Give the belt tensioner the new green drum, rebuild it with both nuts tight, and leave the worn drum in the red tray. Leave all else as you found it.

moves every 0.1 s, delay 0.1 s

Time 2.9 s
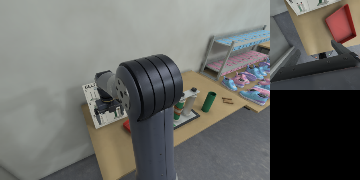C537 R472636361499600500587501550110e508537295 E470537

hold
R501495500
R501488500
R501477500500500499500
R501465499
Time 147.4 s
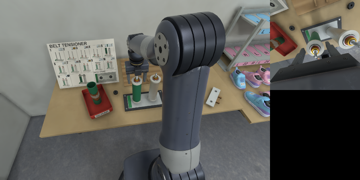C551 R501636374500600500599500515073e521534302 E492551

hold
R501492500
R501483499
R501469499
R502458499500500500489
R510456499500502500500
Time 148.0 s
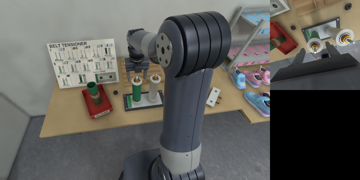C551 R501627374500600500599500515073e523532297 E492551

R521460500500505500500
R536472501500507500500
R548483502500508500500
R554494502500509500500
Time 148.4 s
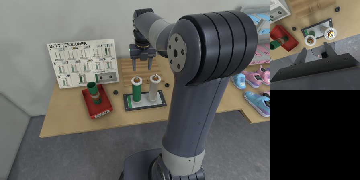C551 R512612374500600500600500507062e528530292 E492551

R555502503500509500500
R555508503500510500500
R554512502500511500500
R554514502500511499500
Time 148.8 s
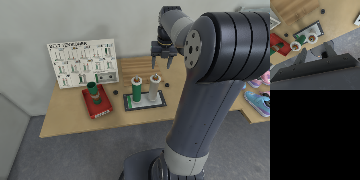C551 R536613375499600500600501492062e534530294 E492551

R553516502500511499500
R553517503500511499500
R552519503500511500500
R551520503500511500500
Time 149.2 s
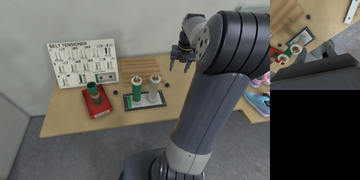C551 R559620376500600500597500476062e541533299 E492551

R552522502500512499500
R551523503500511499500
R549524502500510500500
R548526502500510500500
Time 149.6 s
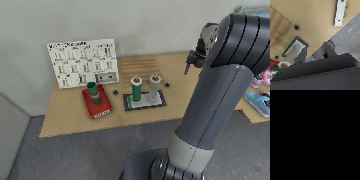C550 R584627383499600500593500464062e556535311 E492551

R549528502500510499500
R546528503501509499500
R546530503501509499500
R544531502500507499500
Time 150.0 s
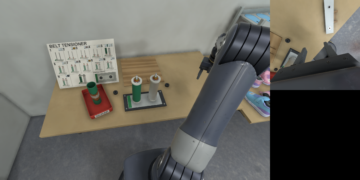C550 R605640385499600500587501451062e568544320 E492551

R542533502500506500500
R541537502
R538539502
R532542502
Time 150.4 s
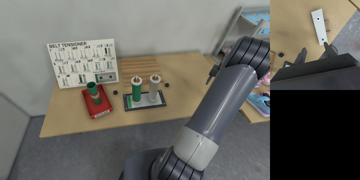C550 R623655386499600500583501444062e581557327 E492551

R524541501
R514533501
R506521500
R501510499
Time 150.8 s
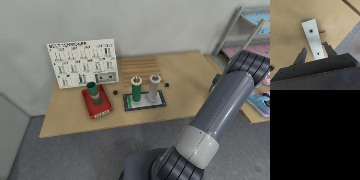C550 R632672387499600500583501445062e587568331 E492551

hold
R499499500
hold
hold
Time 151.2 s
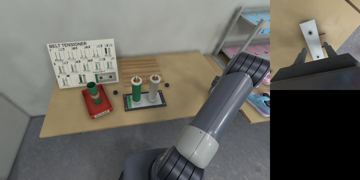C550 R632673387500600500583500445062e587568331 E492551

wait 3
R499499499
hold
hold
R498505498500501500500
R497511498
R497513498
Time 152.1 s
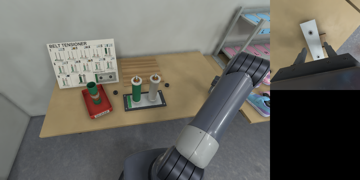C550 R632675387500600500583500444062e588569332 E492551

R499511499
R500507499
hold
hold
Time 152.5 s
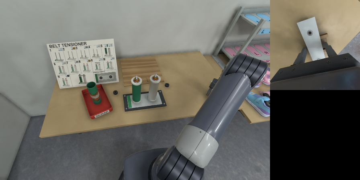C550 R632679387500600500583500444062e588571332 E492551

R499499500500500500474
hold
hold
R500499499
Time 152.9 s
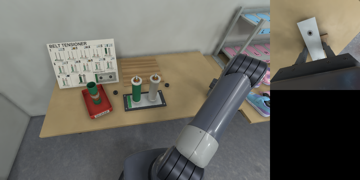C550 R631679387499600500583500444048e588571332 E492551

hold
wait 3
R500493499
R500485499
R499473499
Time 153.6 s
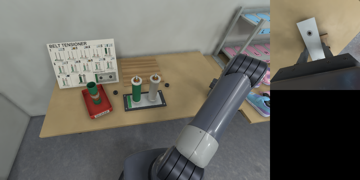C550 R632678387499600500583500444048e588569332 E492551

R496464499
R492457499
R487454499
R482455498500501499500
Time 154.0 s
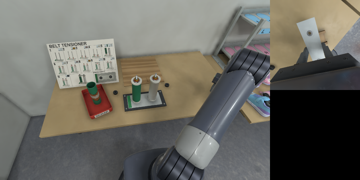C550 R629662386500600500583500444048e583560327 E492551

R477455498
R472457498500503500500
R469461498500506500500
R465464498500508500500
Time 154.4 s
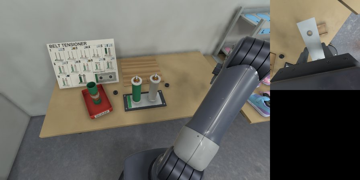C550 R619644386500600500581500441048e573548321 E492551

R462468497500508500500
R460471497500508501500
R459473497500509501500
R458475497500510500500
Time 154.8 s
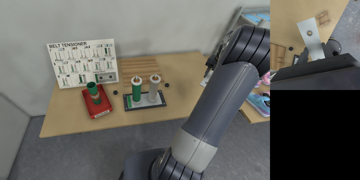C550 R603631385500600500573500431048e563539315 E492551

R456477497500510500500
R456480497500510500500
R455481498500510500500
R455484498500510500500
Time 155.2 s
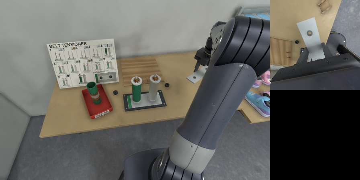C550 R584622383500600500561500421048e553533308 E492551

R454486497501511500500
R453487497501511500500
R453487497500510501500
R454490498500510501500
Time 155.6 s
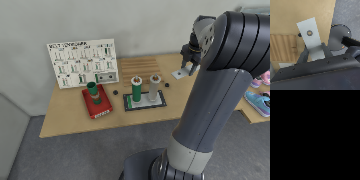C550 R563616382500600500547500412048e545529302 E492551

R454491498500510500500
R452493497500510500500
R452495497500509500500
R452497498500509501500
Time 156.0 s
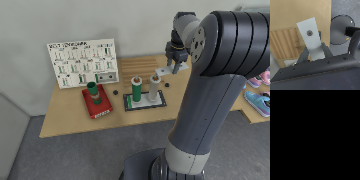C551 R540617376500600500530500404048e533531295 E492551

R454499498501508501500
R458501498501507500500
R462504498500505500500
R473508499500504501500
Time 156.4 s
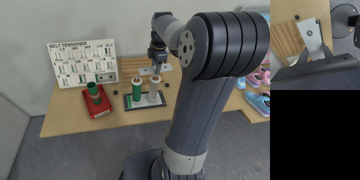C551 R520617375501600500518500402048e528531295 E492551

R483511499500503501500
R493511499
R498509499
R501504499
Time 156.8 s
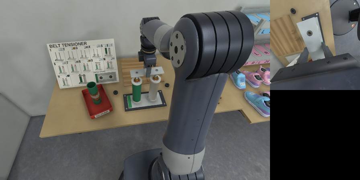C551 R514622375500600500515500401048e526532297 E492551

hold
hold
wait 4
R501499500
hold
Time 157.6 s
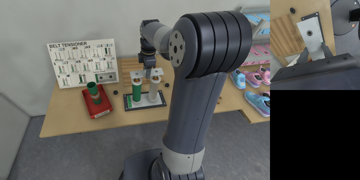C551 R514623375500600500515500401048e526532297 E492551

hold
R501498499
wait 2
R501499499
R501500499
R501502499
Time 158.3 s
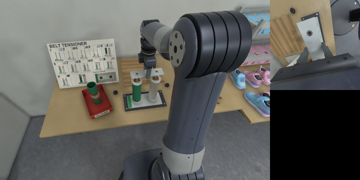C551 R514624375500600500515500401048e527532297 E492551

R500503499
R500504500
R500504500
R501504499
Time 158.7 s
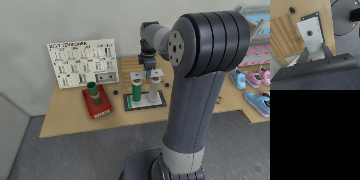C551 R514626375500600500515500401048e526532298 E492551

R501504499
R501504499
R501504500
R500504499
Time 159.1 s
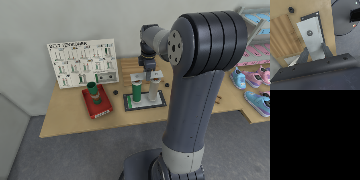C551 R514628375500600500515500401048e526533299 E492551

R500504499
R500504499
R501503500
R501501500
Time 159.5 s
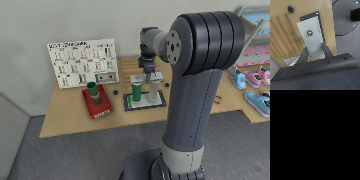C551 R514630375499600500515500401048e526533300 E492551

hold
hold
R501498500500500500500
hold
hold
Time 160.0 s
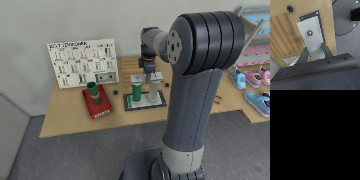C551 R514631375499600500515500401048e526533300 E492551

R500499499
R501498499
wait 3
R500500500500500500514
hold
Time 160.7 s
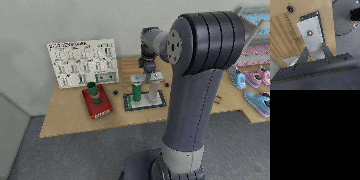C551 R514631375499600500515500401048e526533300 E492551

hold
R501499499
hold
hold
hold
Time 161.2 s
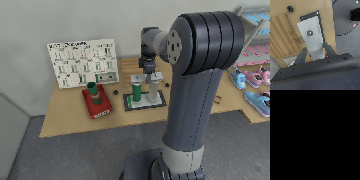C551 R514630375499600500515500401062e526533300 E492551

R500496499
R500490499500500499500
R500480499
R500472499500498499482
R495467501501488500500
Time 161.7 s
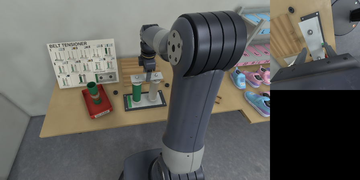C551 R514625375500600500516500401061e526532297 E492551

R487468503500474500500
R473473507499460500500
R461480511499450500500
R457492513500446500500
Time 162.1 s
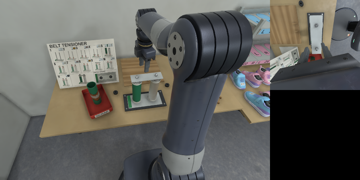C551 R507610377500600500557500418044e525530297 E492551

R458503513500444500500
R461512511499444500500
R465518510499444501500
R470523509500445501500
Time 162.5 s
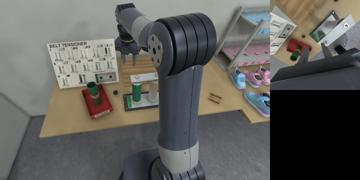C551 R487615383501600500599499488044e515537306 E492551

R474527508500445501500
R476531506500443500500
R479534506500443500500
R482536505500444500500
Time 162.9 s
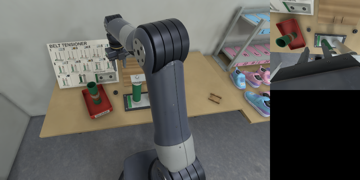C551 R476627387500600500576500565044e509543314 E492551

R484540505499444501500
R486544504499444501500
R488547504500447500500
R490550502501455500500
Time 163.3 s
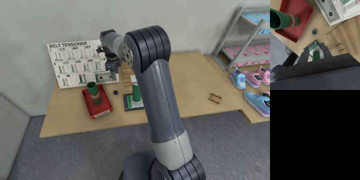C551 R469646389500600499503501600044e503551321 E492551

R493551502500466501500
R496550501500481501500
R498547501
R499537500
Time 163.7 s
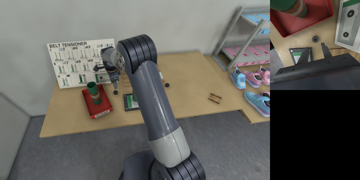C551 R466668390500600500462500592044e498561329 E492551

R500523500
R501510499
hold
hold
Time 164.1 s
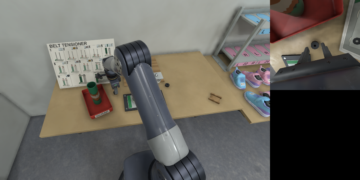C551 R466677390500600500462500593044e497565331 E492551

hold
hold
R501505499
R501512500
R501515500
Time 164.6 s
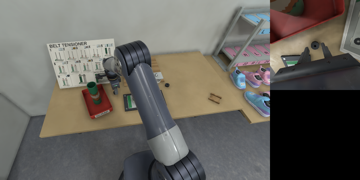C551 R466680390500600500462500593044e496566332 E492551

R501513499
R500507499
hold
hold
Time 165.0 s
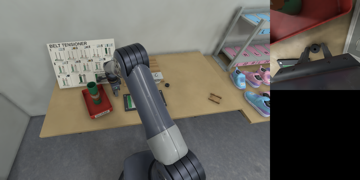C551 R465684390500600500462500593044e495568333 E492551

R501499499500500500476
hold
hold
hold
hold
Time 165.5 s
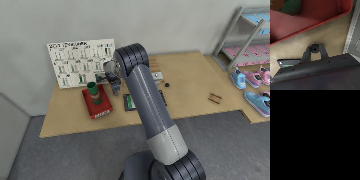C551 R466684390500600500462500593030e495568333 E492551

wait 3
R501492499
R501483499500499500500
R502469499500494500500
R503457499500489500500
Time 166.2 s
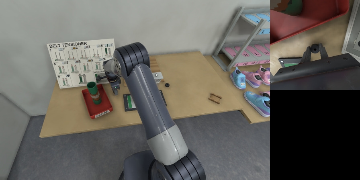C551 R466679390500600500461500592030e497564331 E492551

R504448498500485500500
R505445497500483500500
R507445496500481500500
R509445495500479500500
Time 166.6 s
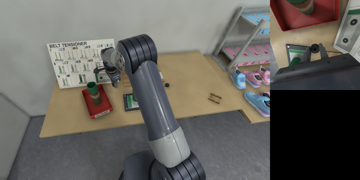C551 R467657389500600500441500581030e502553323 E492551

R512445494500477500500
R515448492499477500500
R520449490499477500500
R525452488500477499500
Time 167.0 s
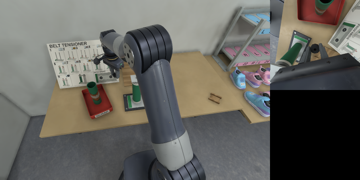C551 R472634387499600500417499556030e508543314 E492551

R532457484500477499500
R537466482499479500500
R544477479499480500500
R546491478500482500500
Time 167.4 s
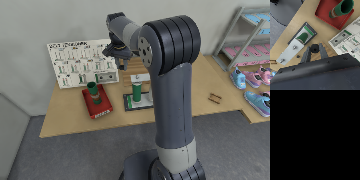C551 R486617380500600500403500526030e518535302 E492551

R538506482500486500500
R529515486499490500500
R515515493499495499500
R504508498
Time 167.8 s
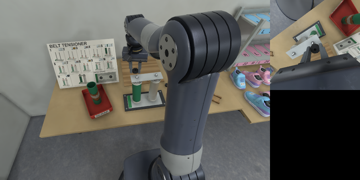C551 R503618372499600500400499507030e525530295 E492551

R500504499
hold
hold
hold
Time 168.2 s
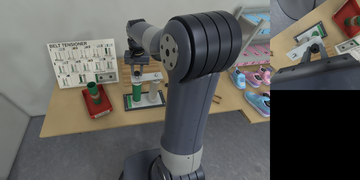C551 R501622373500600500400500507030e523532297 E492551

R501499500
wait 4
R500500500
R500502500
R500503500
R501504499
R501504499
